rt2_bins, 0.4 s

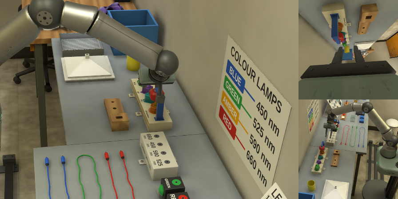R 636 2 192, 1 70 -71, -100 2 0, 32. Base. Camera 257 -1393 1002, 22 83 -52, 97 -22 6

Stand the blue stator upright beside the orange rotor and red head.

0 119 129 135 128 128 128 181 128 128 128
